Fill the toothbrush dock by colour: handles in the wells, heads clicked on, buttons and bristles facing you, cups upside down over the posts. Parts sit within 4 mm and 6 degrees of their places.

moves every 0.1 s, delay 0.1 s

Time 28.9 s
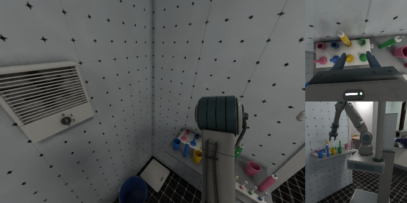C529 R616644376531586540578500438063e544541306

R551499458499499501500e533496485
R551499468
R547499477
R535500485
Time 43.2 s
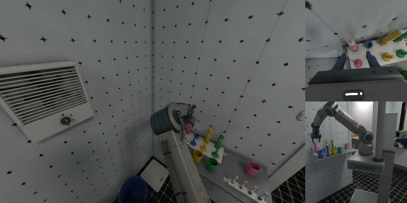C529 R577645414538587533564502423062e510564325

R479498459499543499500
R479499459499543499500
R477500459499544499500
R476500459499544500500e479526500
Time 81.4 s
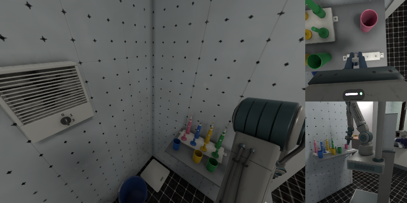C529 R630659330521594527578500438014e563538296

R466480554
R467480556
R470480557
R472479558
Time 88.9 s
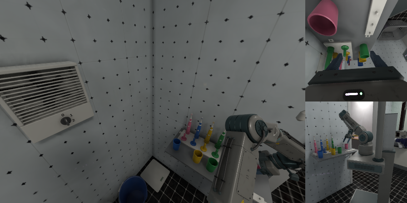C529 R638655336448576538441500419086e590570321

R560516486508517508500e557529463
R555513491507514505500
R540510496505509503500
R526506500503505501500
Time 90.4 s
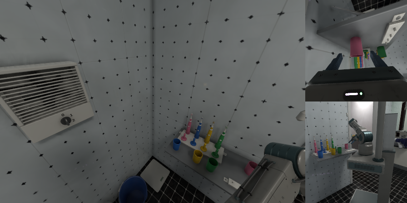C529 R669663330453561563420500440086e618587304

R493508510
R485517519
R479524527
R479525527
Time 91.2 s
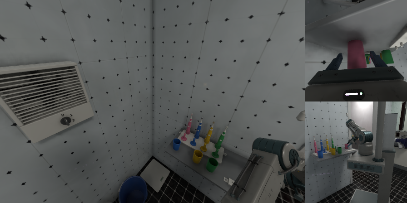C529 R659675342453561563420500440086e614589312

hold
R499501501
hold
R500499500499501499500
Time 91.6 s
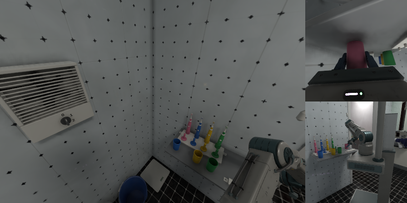C529 R658676344453561563420500440054e613590314

R500491498495501496500
R500485495489502492500
R500490491478504485500
R500501487469506480500
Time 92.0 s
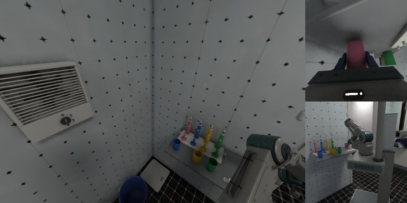C529 R658674343457568559419500442054e609586316

R500507484463507477500e439488542
R500507482461507477500e436502545
R500505481461507477500e436517545
R501503480460507478500e439533544
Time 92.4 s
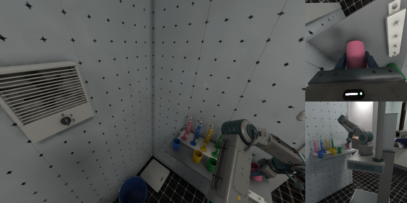C529 R658675337486596522414499450054e587580331

R500502480459507479500e445549541
R500501482460507481500e452561535
R499506485467506484500e465564526
R499511489475505489500
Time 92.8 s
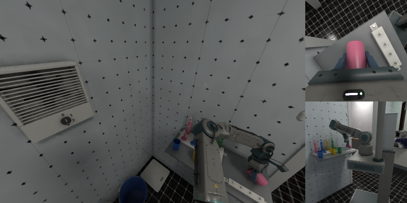C529 R658676330513594469409499459054e565597346

R500513493486503494500
R500511497494501498500
R500507499
hold
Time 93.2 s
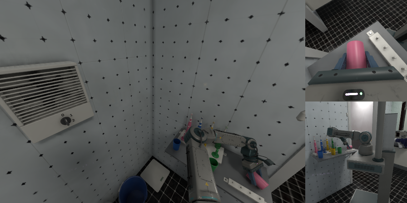C529 R657680326521582447407500463054e559613351

hold
hold
R500500500500500500518
hold
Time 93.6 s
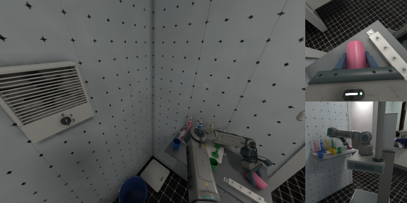C529 R657681327521582447407500463054e559613351

hold
hold
R500500500502500500500
R499499501511500504500
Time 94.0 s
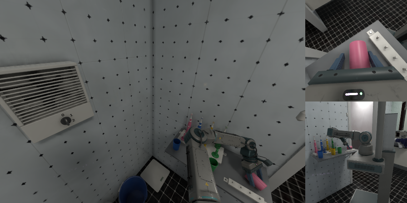C529 R657681327521582447407500463072e559614351

R499499502522500509500
R499499502533500514500e534439478
R498500504540500516500
R498499505542500517500
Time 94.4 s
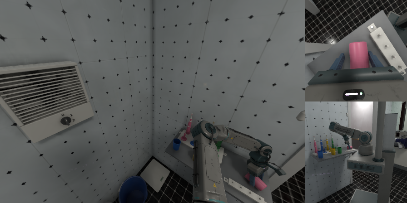C529 R657681327508597477407499463072e567598346

R498498506543500517500e559454453
R498499506543500517500e562472451
R498499505543500517500e563489450
R498498504542500516500e562504451
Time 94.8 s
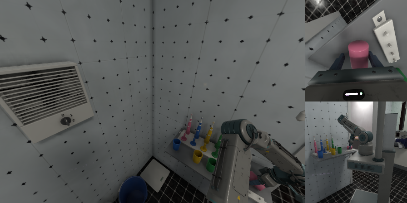C529 R656681330485592536407500463072e589579328

R499497504540501516500e557516455
R499498503532501513500
R499499501522500509478
R498500501511499505500
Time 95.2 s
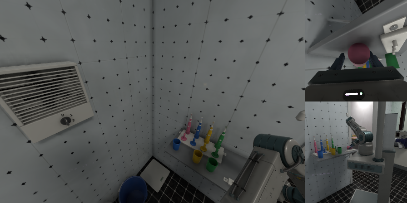C529 R656680331471560575407500464072e611583311

R499500500504500502500
hold
R499499500500500500500
R497489502499499500500
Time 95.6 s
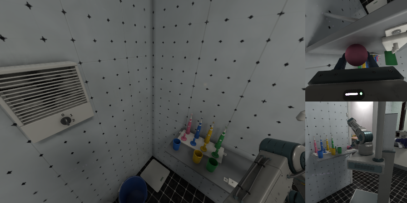C529 R656679331470554578407500464055e615585308

R493477505497497499500
R479470515491490496500
R465472526485483492500e451467529
R455474535481478489500
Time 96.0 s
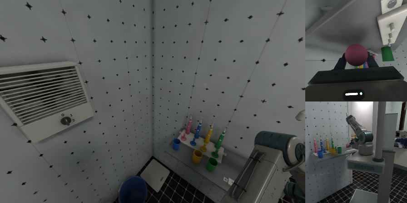C529 R650670335465561571410500455055e609578310

R452476537480477487500
R452475537481476484500
R453476537482476482500e427476521
R453478538483476481500
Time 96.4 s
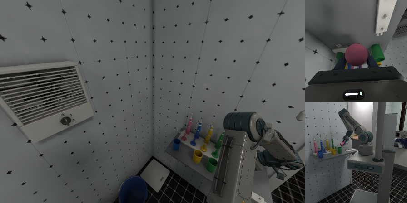C529 R631660350462584539430501429055e583565322

R454480540484476480500
R454484541487475478500
R454488543489474476500e430499508
R454494544491474475500e430506508
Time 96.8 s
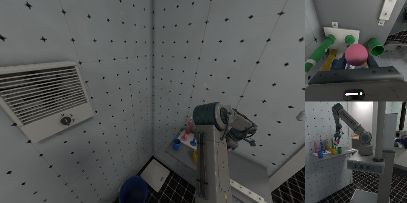C529 R613653366482598509458501409055e554559327

R455498545492474474500e431513506
R455502546495475473500e433517503
R455505547498475473500e434522501
R455507549500475473500
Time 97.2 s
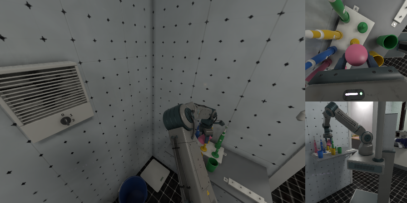C529 R594652384518598499493501400055e526563329

R456507548502475474500
R461505543504478477500
R467503536505481482500
R477502526504486487500
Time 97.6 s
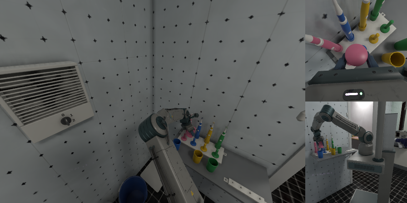C529 R577655403548587513526500404055e502574328

R486501517503491492500
R494501508502496496500
hold
hold
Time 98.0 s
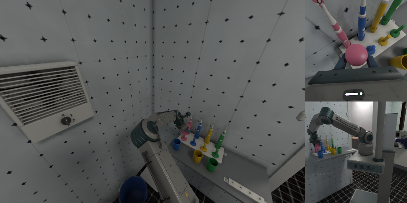C529 R572655409555580522537501407055e494579326

hold
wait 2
R499511500498500500500
R499523500496500500500
R500533500
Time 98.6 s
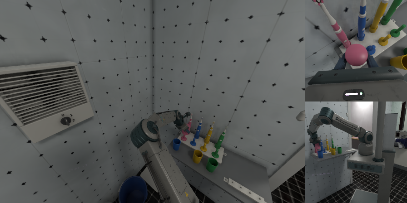C529 R571657409555581522537500407055e494580327

R501534499498500499500
R500528499
R499521500
R500514500
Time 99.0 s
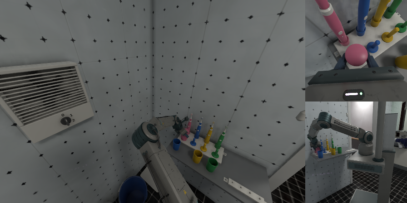C529 R571670409556581519537496407055e494588330

R500511499
hold
R500502500
hold
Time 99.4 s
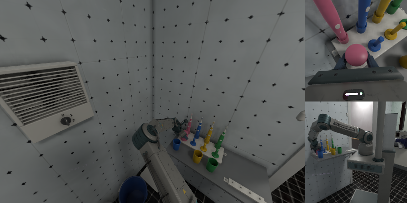C529 R571674409556581519537496407055e494590331

hold
R500501500500500501521
hold
hold
hold
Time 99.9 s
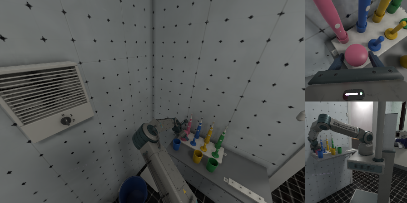C529 R571675409555581519537496407076e494590331

R497494499e495501497
R491485497e490496491
R484471493500499499500e488484483
R482459490500497499500e488472476
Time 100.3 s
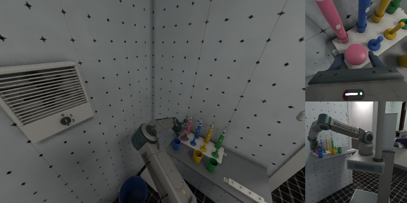C529 R570672408555581519537496407076e492589330

R493456486501489499504e496458471
R510463481503477498500e513442469
R523473478504470497500e536430469
R524485479504472497500
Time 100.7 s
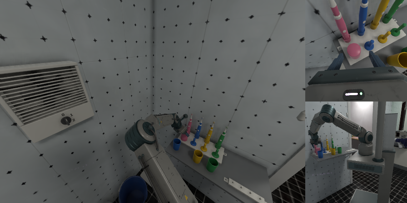C529 R567656403553580529552497414080e492573319

R519496483503476498500
R516502486503478498500
R516502486503479498500
R515504486504480498500
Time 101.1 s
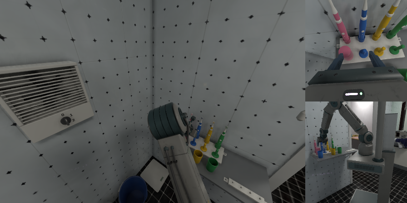C529 R576653396541576551579499438080e516549311

R513507487504482499500e566483490
R511511488504483500500e555492494
R508512490503486500500
R506512493502490500500
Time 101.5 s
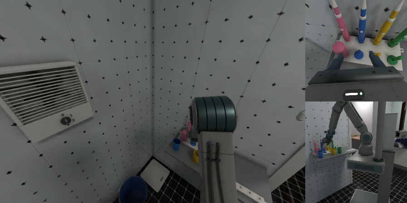C529 R581655390528572564592499461080e542542307

R502508496501494500500
hold
hold
R501500500
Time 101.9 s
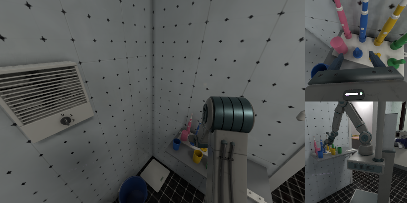C529 R582658388521570568595500470080e550542307

hold
B492500500
B476500500
B460500499
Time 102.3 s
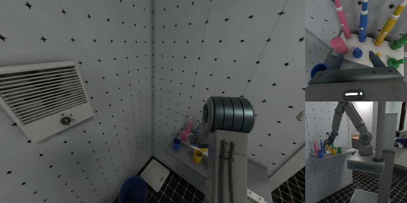C529 R583659388521571568595500470080e550542306

R500498497500500500500 B450500499
R500499499 B450500499
B459500499
B476500499
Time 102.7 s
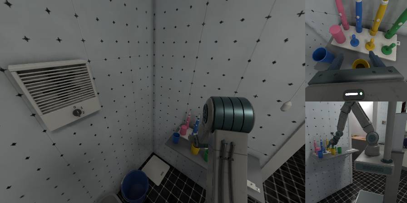C529 R583658388521571567595500470080e550542307

hold
hold
hold
hold
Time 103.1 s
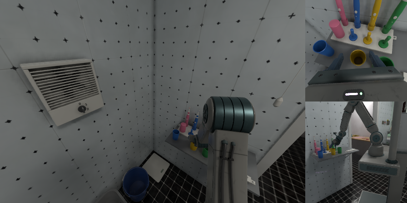C529 R583658388521571567595500470080e550542307

hold
hold
R499501500507505496500
R498501499516512491500
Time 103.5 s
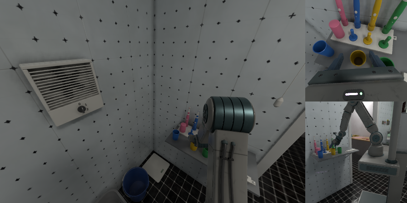C529 R583658388521571567595500470080e550542307

R495501498525519484500
R497498495530524479500
R498497492531525478500
R498496491530523479500
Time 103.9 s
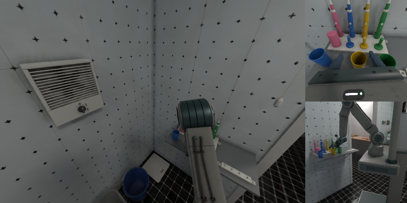C529 R582659388549542576585496448080e530552319

R497497491524518483500
R497499493517512489500
R498499496509507494500
hold
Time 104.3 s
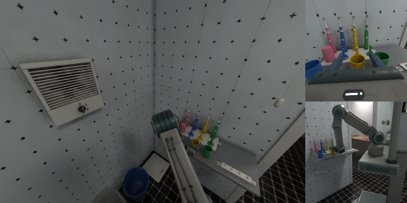C529 R581658384573504568568499427080e513572331

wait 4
R501500500
hold
hold
hold
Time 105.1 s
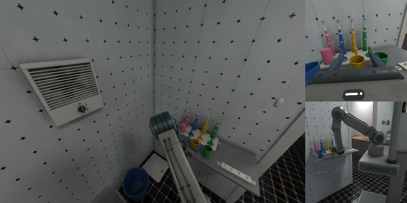C529 R580658384575500566566500425080e511574332

R504514504
R509527508
R512537511
R512536510
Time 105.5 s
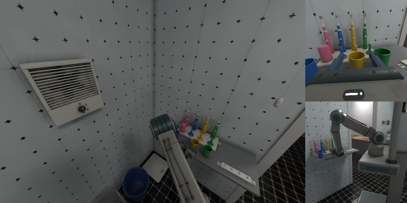C529 R583665386575500566566500425080e512579335

R509529507
R506519505500500500470
R503509502
hold
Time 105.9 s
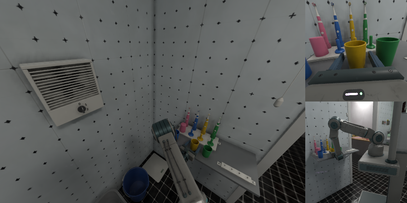C529 R586675389575500566566500425059e514591342

hold
R500498500
R500487500498500499500
R502474501494500495500
R506468505483501485500
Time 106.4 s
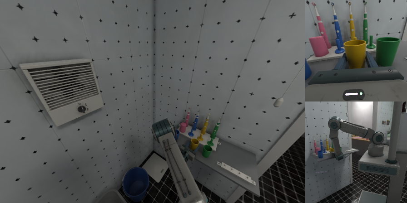C529 R586674389575500566566499425054e514590341

R510471509470502474500
R512476512462502467500
R513479512459502465500
R514481511458502464500
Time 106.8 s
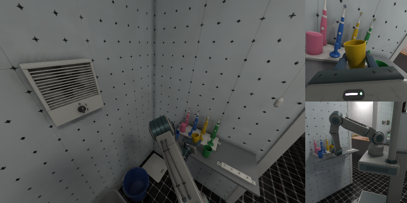C529 R590662392576501565558453433054e510583337

R514482512457502464500
R513482512457503465500
R513482512457503465500
R513483512457502466500
